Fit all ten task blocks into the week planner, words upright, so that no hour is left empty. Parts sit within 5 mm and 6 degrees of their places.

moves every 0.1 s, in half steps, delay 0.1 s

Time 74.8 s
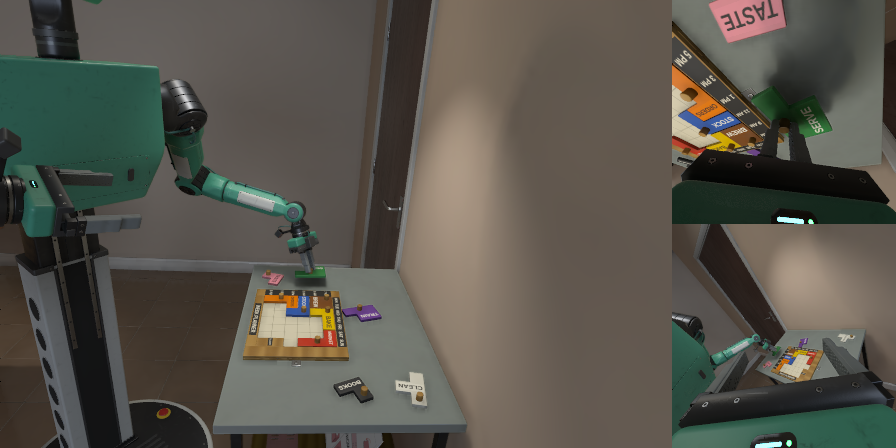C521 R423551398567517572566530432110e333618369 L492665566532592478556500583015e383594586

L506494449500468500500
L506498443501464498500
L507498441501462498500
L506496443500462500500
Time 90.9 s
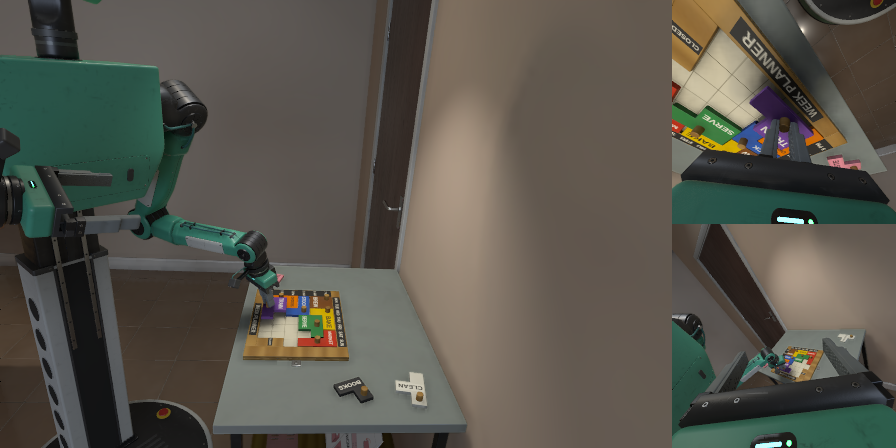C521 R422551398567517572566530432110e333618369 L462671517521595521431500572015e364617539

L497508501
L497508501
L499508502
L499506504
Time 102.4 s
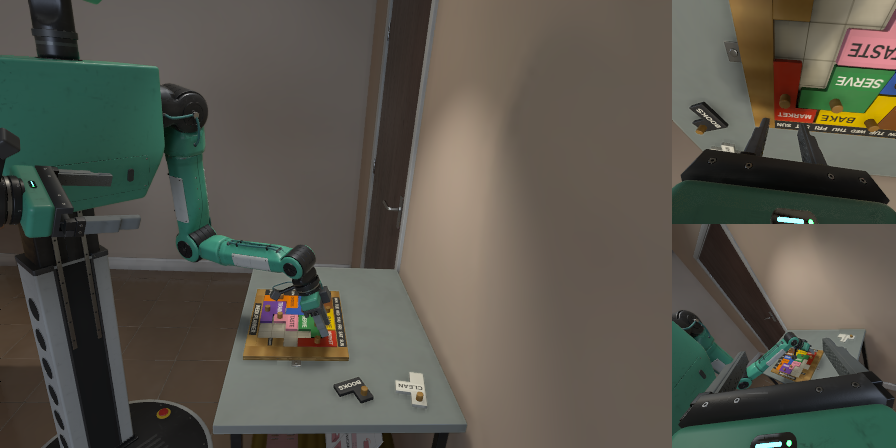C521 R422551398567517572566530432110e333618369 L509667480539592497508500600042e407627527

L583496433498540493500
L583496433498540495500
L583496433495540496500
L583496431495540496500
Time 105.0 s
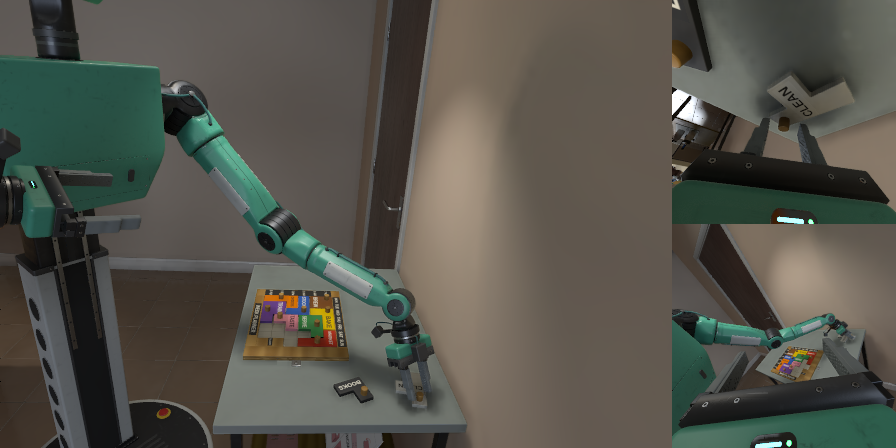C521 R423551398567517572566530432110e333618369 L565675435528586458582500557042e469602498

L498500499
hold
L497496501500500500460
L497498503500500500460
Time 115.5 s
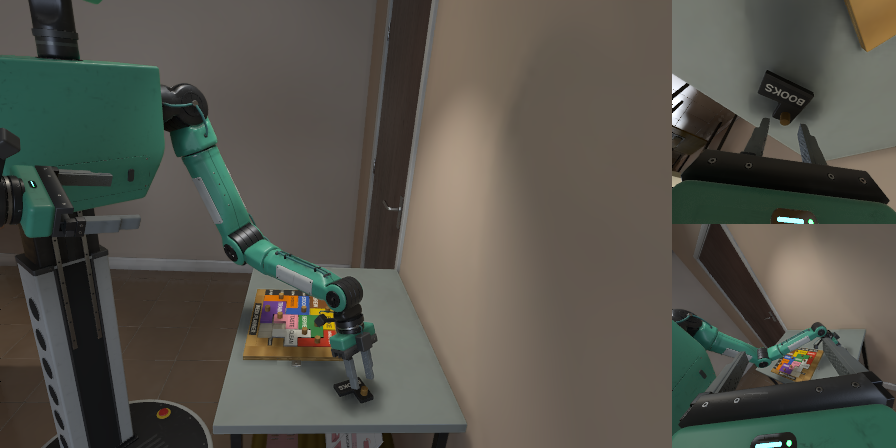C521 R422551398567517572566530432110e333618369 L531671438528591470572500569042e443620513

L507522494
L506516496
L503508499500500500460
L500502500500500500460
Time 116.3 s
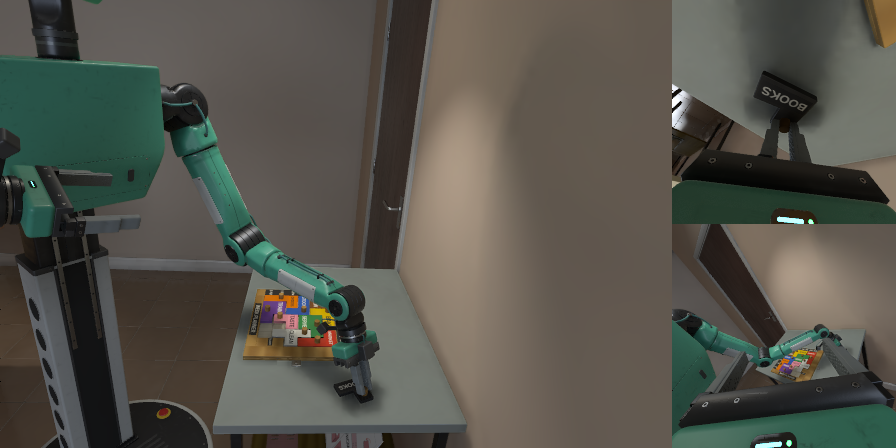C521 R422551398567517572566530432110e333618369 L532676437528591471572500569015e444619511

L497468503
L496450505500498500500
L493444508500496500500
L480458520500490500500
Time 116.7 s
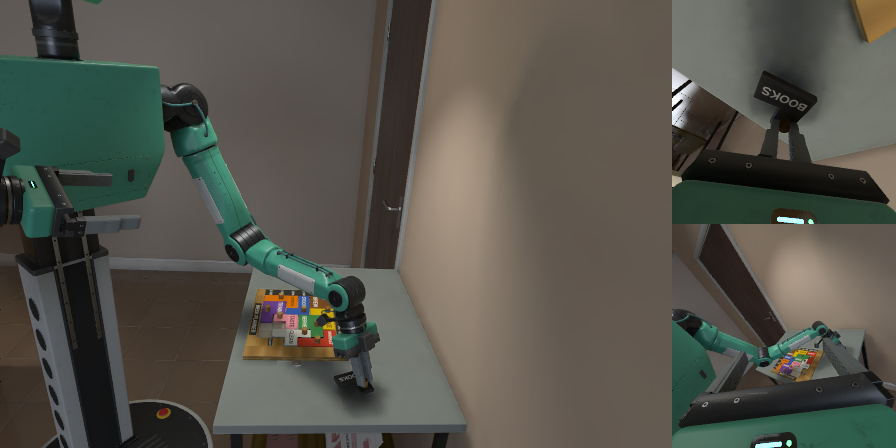C521 R423551398567517572566530432110e333618369 L532668437528591471572500570015e444619512

L466478534498482499500
L449492551498472499500
L439498565500464500500
L433500571500460500500
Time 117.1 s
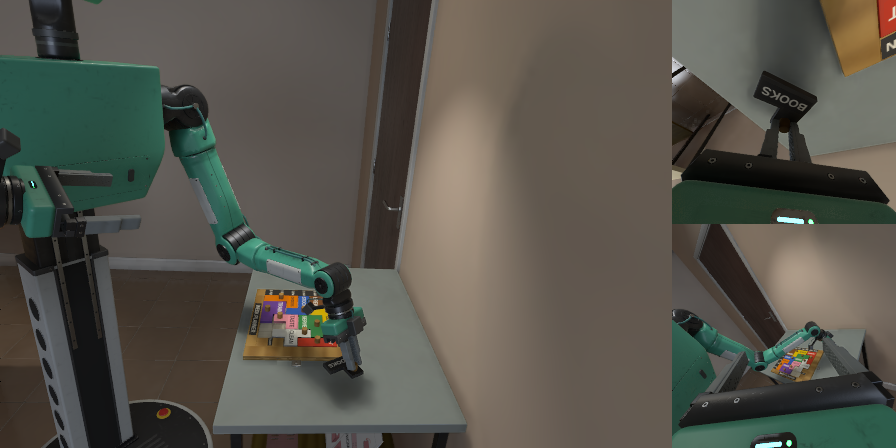C521 R423551398567517572566530432110e333618369 L524664446533591475560501580015e436622518

L432498573500460500500
L430500572502460501500
L430500572502460501500
L432500573500460500500
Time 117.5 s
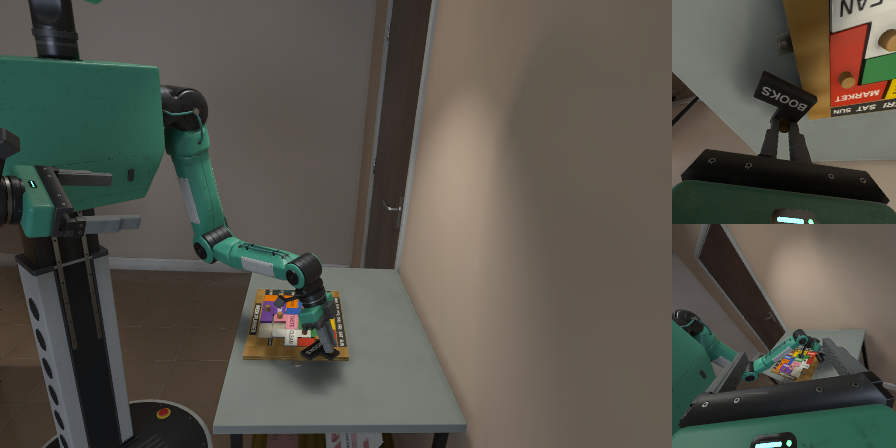C521 R422551398567517572566530432110e333618369 L509664461538591486534500594015e418626525

L430500574500460500500
L430500574500462500500
L429498576502460501500
L430498574502460501500
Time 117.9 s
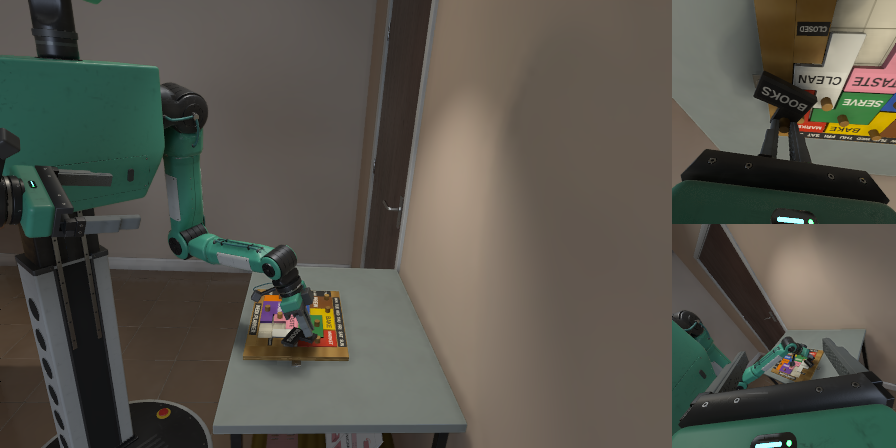C521 R422551398567517572566530432110e333618369 L494664477541591497505501600015e398627530

L430500572500460500500
L430500572500460500500
L437500566502464501500
L448504553502472501500
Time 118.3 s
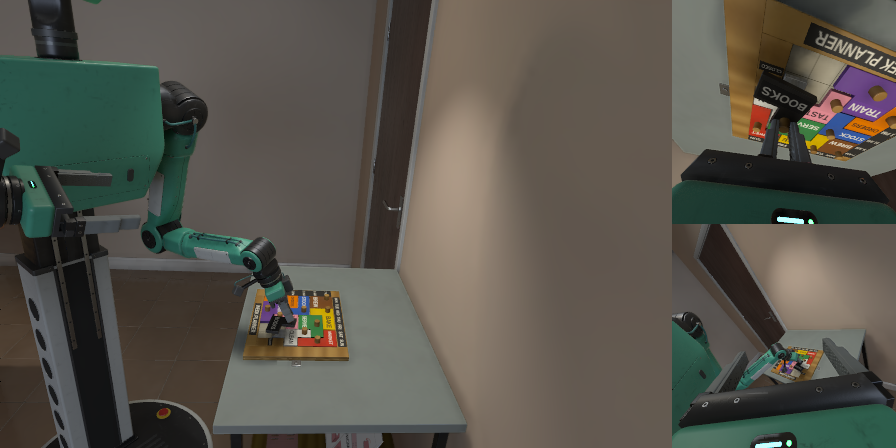C521 R422551398567517572566530432110e333618369 L480664492540591509476501597015e378624530

L463510537500480500500
L479518522500488500500
L492524510
L497522503
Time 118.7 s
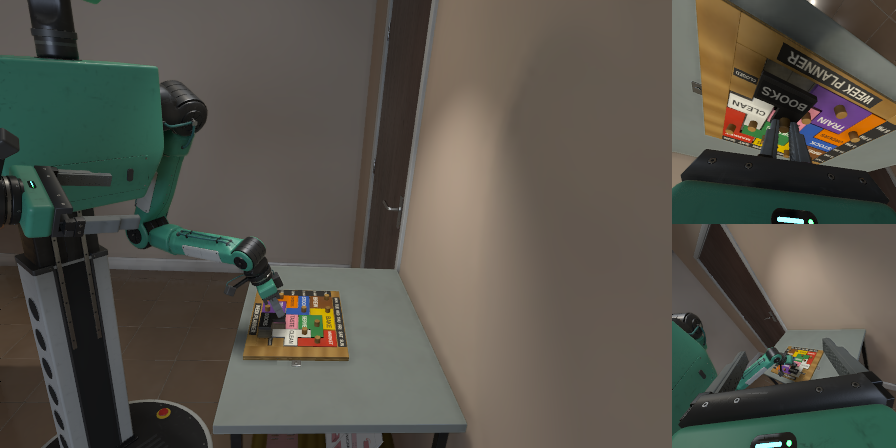C521 R422551398567517572566530432110e333618369 L473667499539591515464500593015e367621529

L497514501
hold
hold
L500498500
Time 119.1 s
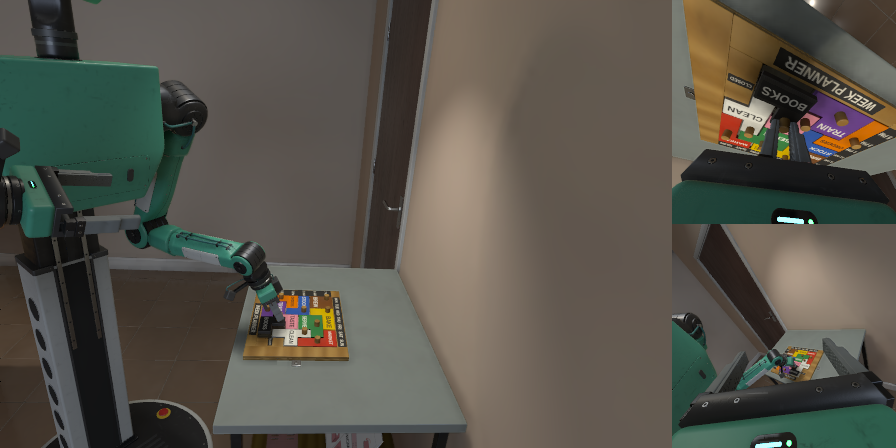C521 R422551398567517572566530432110e333618369 L473670499539591515464500593015e367620530

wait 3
L499500502
L499504502500498500500
L499508502
L499510502500498500500
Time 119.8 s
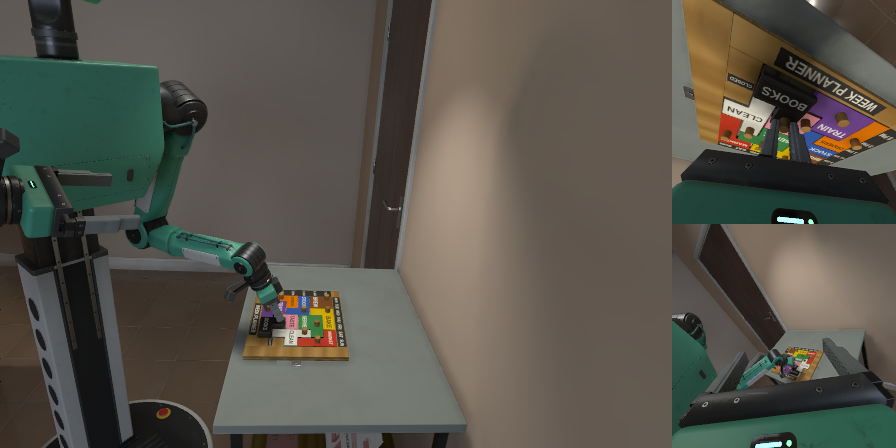C521 R422551398567517572566530432110e333618369 L473671499538591515463500593015e367620529

L499510502
L499508502
L498506499
L498504499
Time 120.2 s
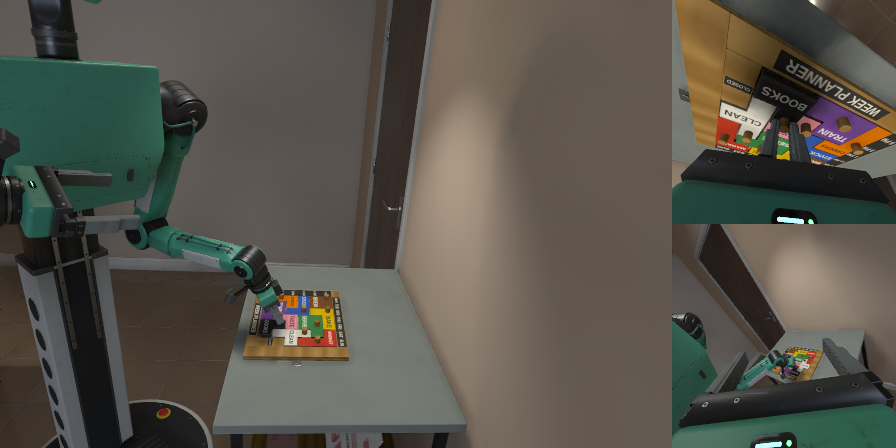C521 R422551398567517572566530432110e333618369 L473673499538591515463500593015e367621529

L498504499
L497506501
L497506501
hold
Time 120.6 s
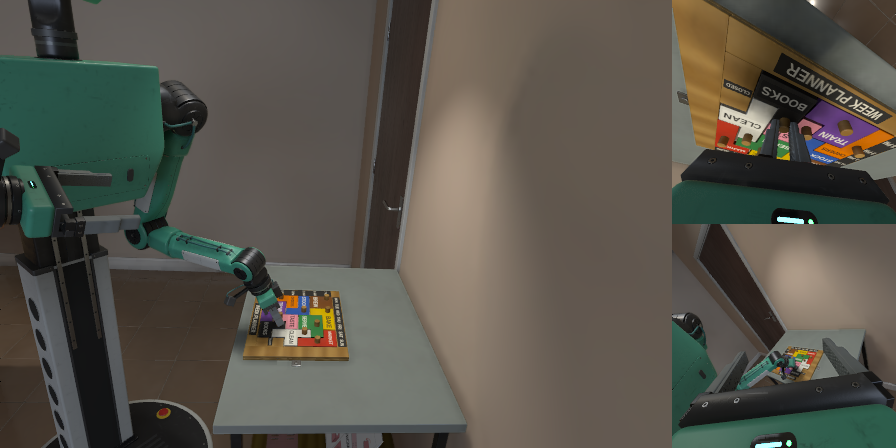C521 R422551398567517572566530432110e333618369 L473674498538591515463500593015e367621528

hold
L500500500500500500510
hold
hold
hold
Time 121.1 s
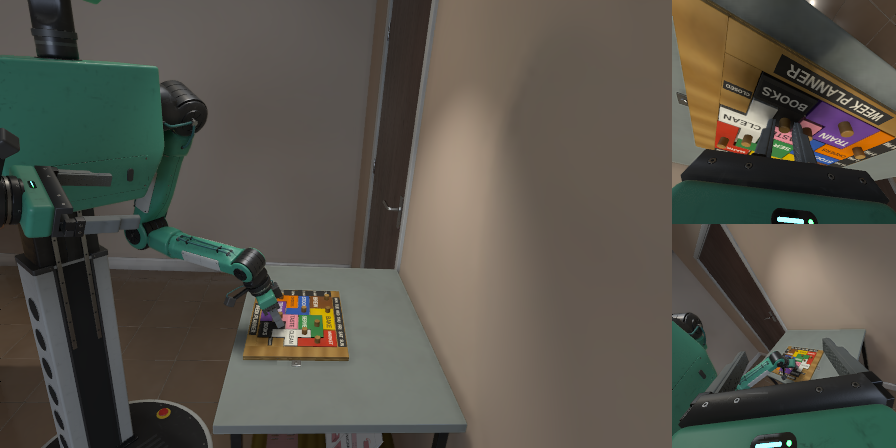C521 R422551398567517572566530432110e333618369 L473675498538591515463500593025e367621528

L499494502
L499484502
L499472504
L496456505
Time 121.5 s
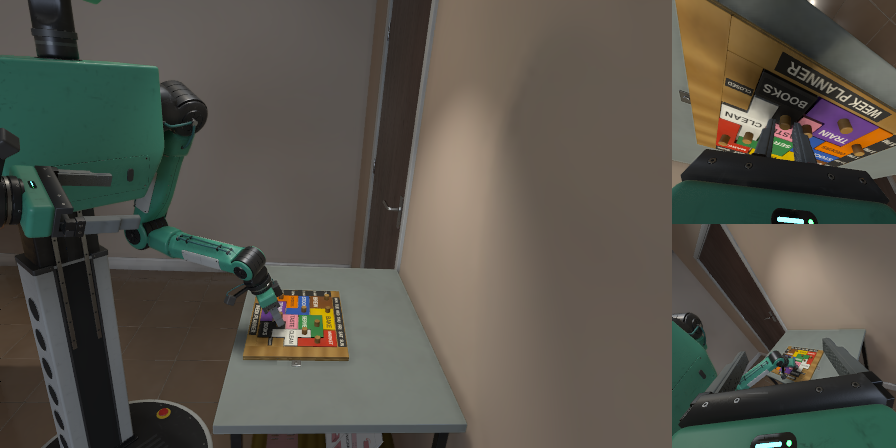C521 R422551398567517572566530432110e333618369 L473673498538591515463500593025e367621528

L493450512
L487460529
L479472552500500500535
L469476576
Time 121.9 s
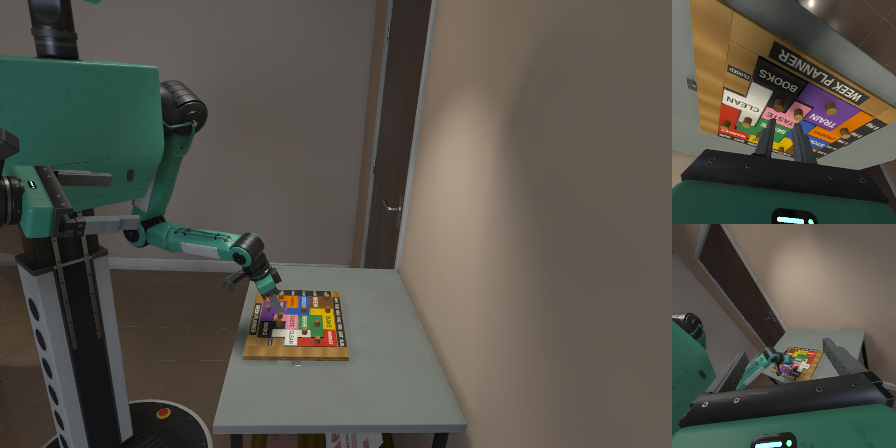C521 R422551398567517572566530432110e333618369 L471664502538591515463500593026e365620530

L461474592
L457474599
L455474603
L455474603
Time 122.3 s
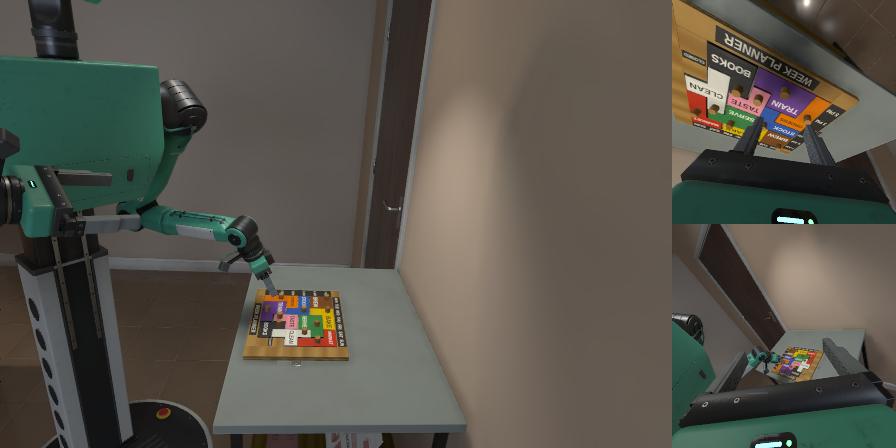C521 R422551398567517572566530432110e333618369 L463659522538591515463500593060e355612542

L457474599
L462476590
L468480575
L476486553
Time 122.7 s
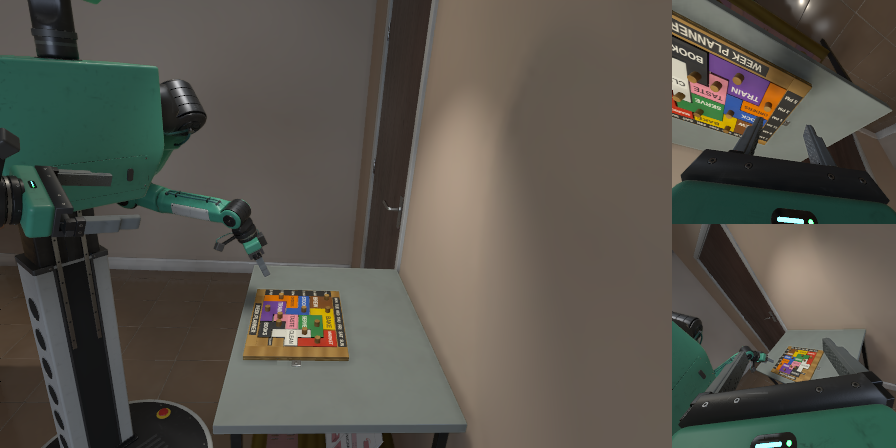C521 R422551398567517572566530432110e333618369 L454653541538591515463500593060e344598556

L486492531
L494496515
hold
hold
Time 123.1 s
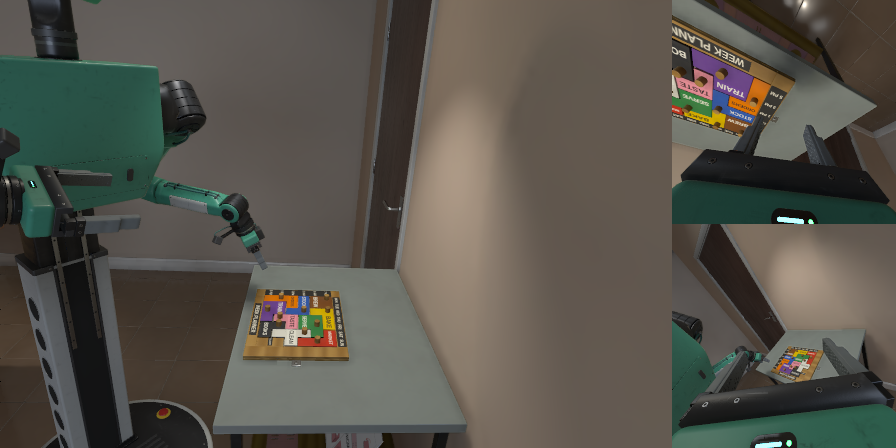C521 R422551398567517572566530432110e333618369 L452652547538591515463500593060e341592560

L498500499
hold
hold
hold
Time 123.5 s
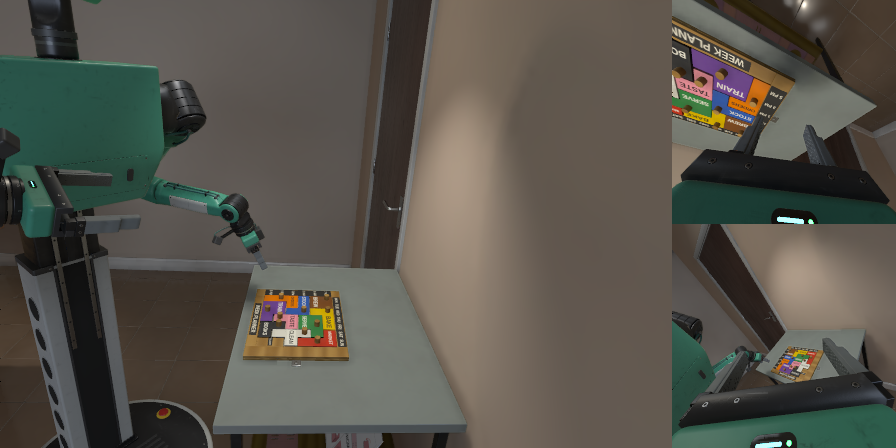C521 R422551398567517572566530432110e333618369 L452652547538591515463500593060e340592560

hold
hold
hold
hold
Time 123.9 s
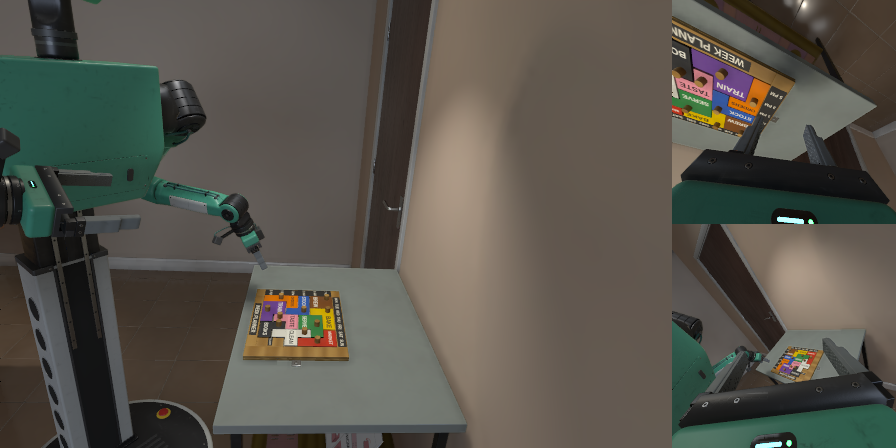C521 R422551398567517572566530432110e333618369 L452652547538591515463500593060e340592560

done
